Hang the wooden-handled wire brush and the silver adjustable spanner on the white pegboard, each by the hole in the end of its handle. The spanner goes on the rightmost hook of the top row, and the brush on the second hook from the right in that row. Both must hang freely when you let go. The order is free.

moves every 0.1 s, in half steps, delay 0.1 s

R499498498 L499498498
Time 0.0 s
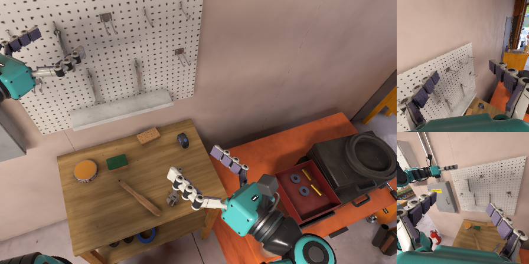C556 R507621314430507571567542562116e466599207 L433608377548507587587494452116e430604218

R493508503499498498500
R484526513499498492489
R472550526499496487500
R462574539497494482480
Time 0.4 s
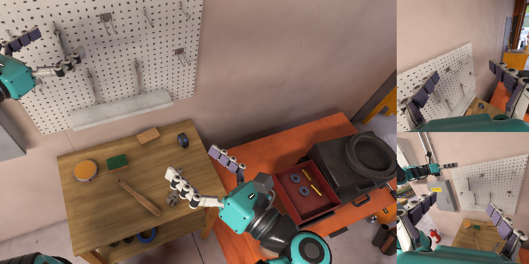C556 R504625316430510570568539562115e469598205 L433608377548507587587494452116e430604218

R453590549496492480500
R449600555495492476489
R447604556495492476500
R445604556495492476491
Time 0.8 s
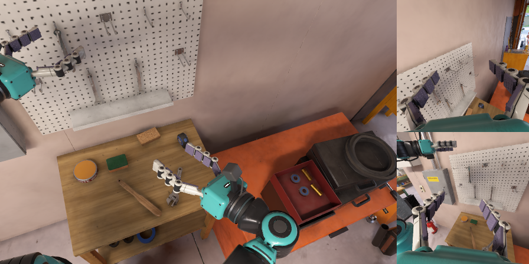C556 R496643326428520566569532565088e480594207 L433608377548507587587494452116e430604218

R445604556496492478500
R445604556496494478492
R447606556496494478500
R447606556495494476492
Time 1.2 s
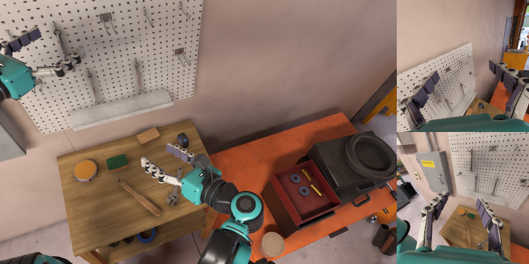C556 R486662337428531562569525568071e493590218 L433608377548507587588494452116e430604218

R447606556495492476500 L499496496
R447606556495492476491
R446606554495492476500
R446606554495492476495
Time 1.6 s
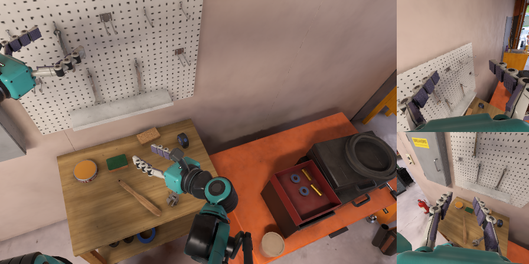C556 R476681348430542557568518571053e501589238 L433608377548507587588494452116e430604218

R446606554495492476500
R449606555495492476500
R449608555494492474500
R450608552493490473500
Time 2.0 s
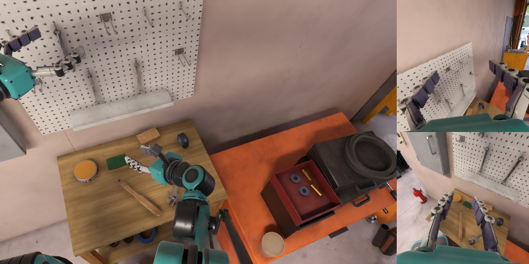C556 R467701358433553552567511574048e503594261 L433608377548507587588494452116e430604217

R451606550493490471500
R454604546494488468500
R459592538495490472500
R468576528496492480500
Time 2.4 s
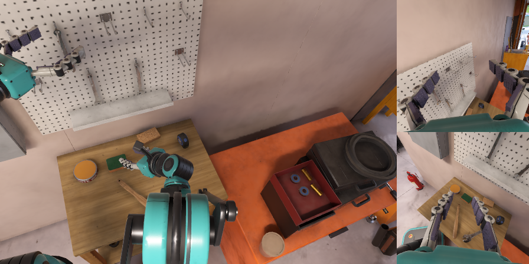C556 R459720367440566546562502578048e498603278 L433608377548507587588494452116e430604217

R482548514497496488500
R493522505
hold
hold
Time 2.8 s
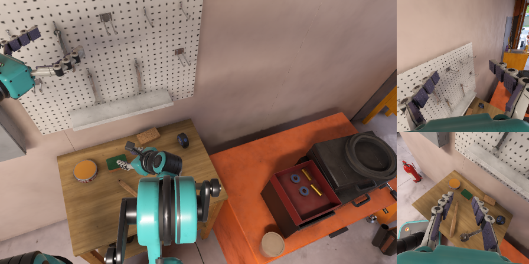C556 R456727369443569544561500579048e496607283 L433608377548507587587494452116e430604217

hold
hold
R499498498
hold
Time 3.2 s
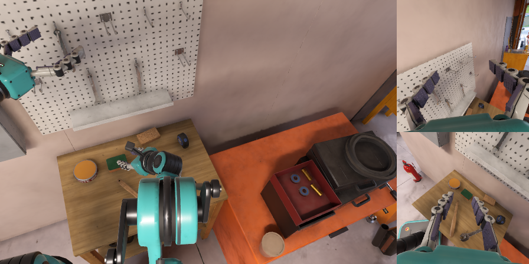C556 R456726369443570544561500579048e496607283 L433608377548507587587494452116e430604217

R501502497 L500502496
R501508497e501512502 L502508495e498510501
R501518497e500522500 L502518495e498522501
R500528496e501532497 L501528497e498534501
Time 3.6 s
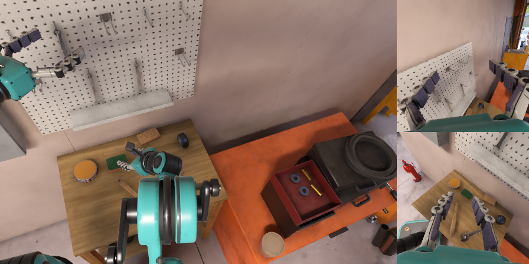C556 R456728370443570544561500579048e496609284 L433610377548507587587494452116e430606217

R500534496e501540497 L501536497e499540503
R500544496e500548500 L500544496e499546503
R501552497e500554506 L500550496e498548501
R501558497e500558511 L500556496e498548501
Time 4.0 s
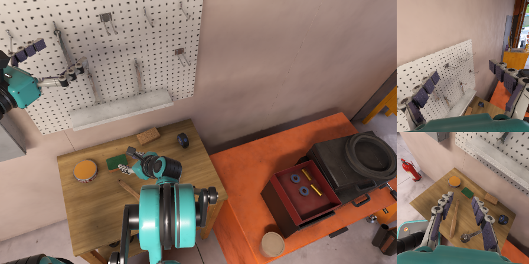C556 R456737369443570544561500579048e496616284 L433618377548507587587494452116e430613217

R501554497e499556509 L500556496e498548501
R501550497e500552504 L500550496e498548501
R501546497e501550502 L500546496e498548501
R501546497e501550502 L502544495e498548501
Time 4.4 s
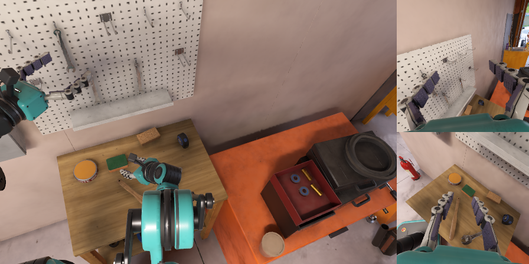C556 R456747369443569544561500579048e496626285 L433628377548507587587494452116e430622217

R501544497e500550500 L502544495e496548501
R501546497e500550500 L501546497e498548501
R501544497e499550498 L501546497e499548503
R499546498e500552500 L501548497e499550503
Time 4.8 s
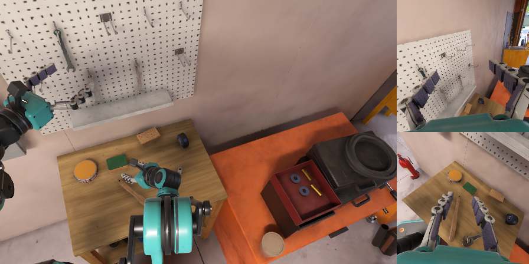C556 R456755369443569544561500579048e496635285 L433636377548507587587494452116e430631218

R499548498e500554500 L500550496e498552501
R501548497e500554500 L500548496e498552501
R501550497e501554502 L500548496e498552501
R501548497e501552502 L500546496e498550501
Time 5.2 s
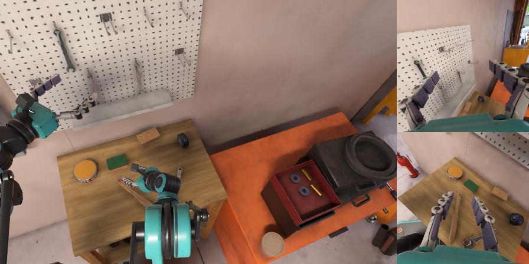C556 R456764369443570544561500579048e496644285 L433646377548507587587494452116e430640218

R501546497e501550502 L500546496e498548501
R501544497e500548500 L500544496e498548501
R501544497e500548500 L501544497e498548501
R501546497e501552502 L501548497e498548501
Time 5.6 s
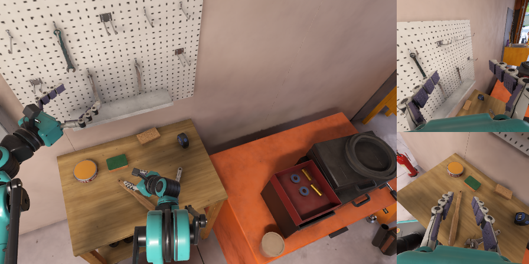C556 R456773369443569544561500579048e496653285 L433654377548507587587494452116e430649217

R501550497e501554502 L501550497e498550501
R501548497e500552500 L500548496e498552501
R499548498e500552500 L502546495e498550501
R499546496e501550502 L502546495e498548501
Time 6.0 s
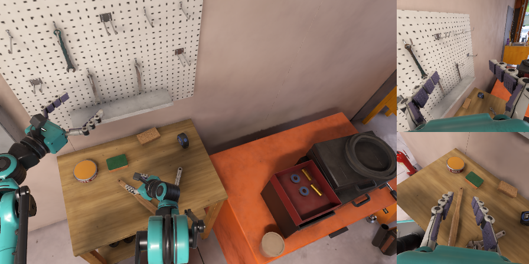C556 R456782369443569544561500579048e496662285 L433664377548507587587494452116e430658218

R500544496e500548500 L500544496e498548501
R501546497e500550500 L501546497e499548503
R501544497e500550500 L501544497e499548503
R501546497e500550500 L501546497e498550501
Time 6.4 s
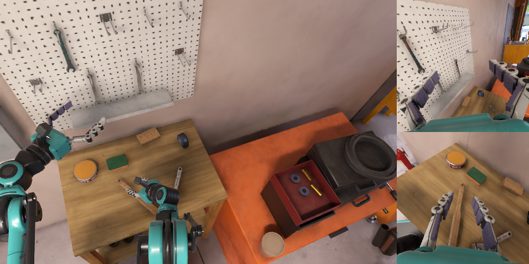C556 R456791369443569544561500579048e496671285 L433672377549507587587494452116e430667218

R501548497e500552500 L500548496e498550501
R501548497e501552502 L500548496e498550501
R499546498e501552502 L500546496e498550501
R499544498e499550498 L501544497e498550501
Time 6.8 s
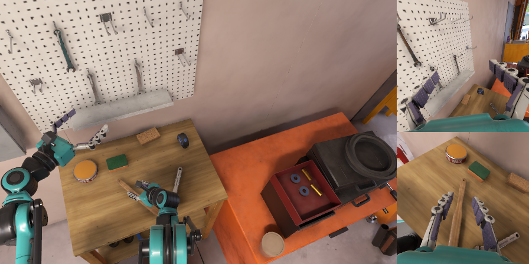C556 R456800369443569544561500579048e496680285 L433681377548507587587494452116e430676217

R499540498e500548496 L501540497e498550501
R501534497e501542491 L501534497e498546501
R501524497e502532495 L500524496e498536501
R501514497e501520497 L500514496e498520501
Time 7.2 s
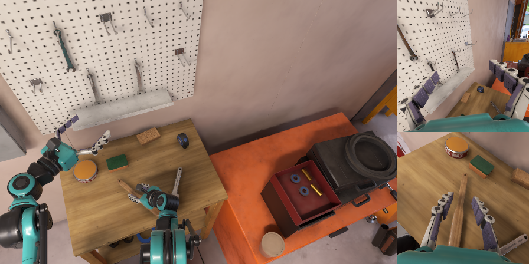C556 R456807369443570544561500579048e496687283 L433688377548507587587494452116e430684218

R501506497
hold
hold
hold
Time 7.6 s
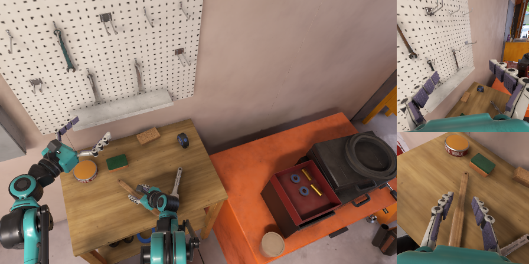C556 R456808369443569544561500579048e496688283 L433689377548507587587494452116e430685218

R499502498
R494516502
R489532504
R490540506
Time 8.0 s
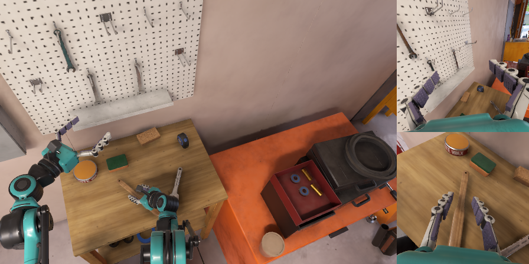C556 R455811370443569544561500579048e495690286 L433689377548507587587494452116e430685218

R491540506
R494534502
R496528500
R499516498
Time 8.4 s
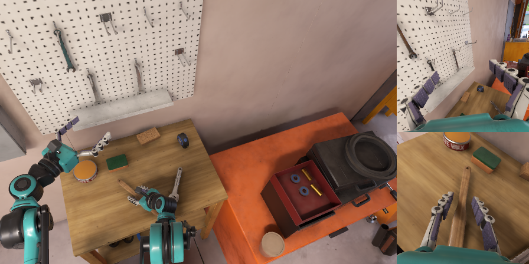C556 R454818371443569544561500579048e494695292 L433689377548507587587494452116e430685218

hold
hold
hold
R501498497500500500460
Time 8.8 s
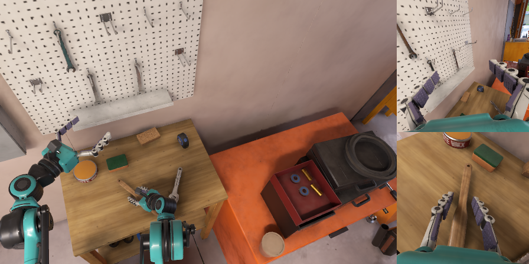C556 R454819371443569544561500579048e494696293 L433689377548507587587494452116e430685217

R499498498500500500460
R499498498500500500460
hold
R501496497500500500465
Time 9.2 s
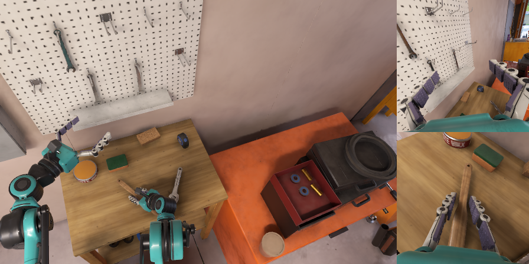C556 R454819371443570544561500579021e494696293 L433689377548507587587494452116e430685218

hold
hold
hold
hold
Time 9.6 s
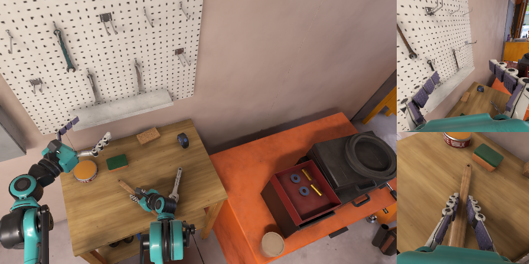C556 R454819371443570544561500579020e494696293 L433689377548507587587494452116e430685218

hold
hold
hold
R501494497
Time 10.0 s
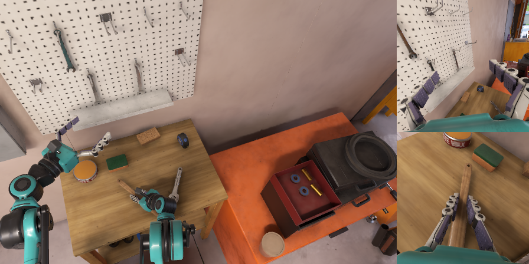C556 R454819371443570544561500579020e494696293 L433689377548507587587494452116e430685218

hold
hold
R501494497
hold
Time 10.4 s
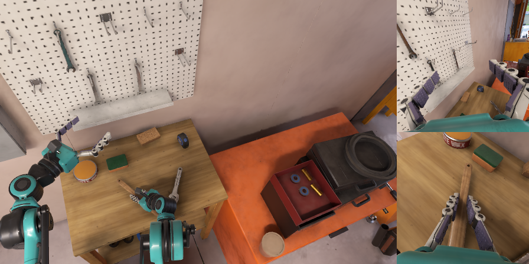C556 R454819371443570544561500579020e494696292 L433689377548507587587494452116e430685218

hold
hold
R501488497e500492500 L501488497e498490501
R501472497e500476500 L501472497e498474501
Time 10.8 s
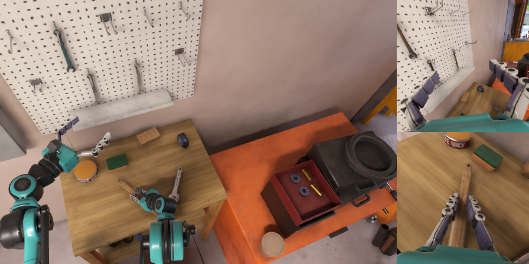C556 R454818371443569544561500579020e494696292 L433689377548507587587494452116e430685218

R501452497e501458497 L500452496e498458501
R501438497e501444493 L500438496e498450501
R501434497e501442493 L500434496e498448501
R501440497e501446497 L501442497e498448501
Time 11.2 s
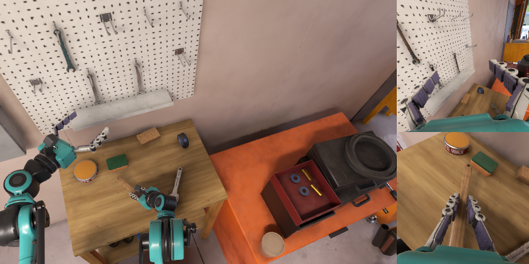C556 R454809371443570544561500579020e494687291 L433680377548507587587494452116e430677218

R501446497e501452502 L503448497e498450501
R501456497e499460509 L503458497e498450501
R501472497e501472513 L500470496e498460501
L500486496
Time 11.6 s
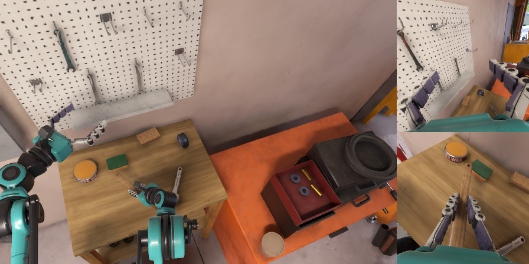C556 R454801371443569544561500579020e494679292 L433672377548507587587494452116e430669218

hold
hold
hold
hold
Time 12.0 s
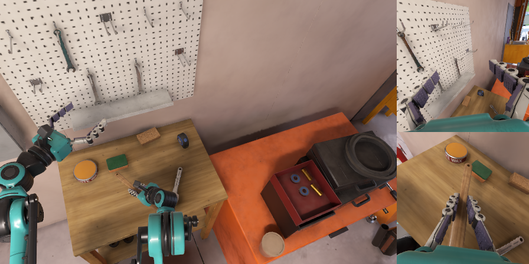C556 R454801371443570544561500579020e494679292 L433672377548507587587494452116e430668217

hold
E505488
E513467
E519448
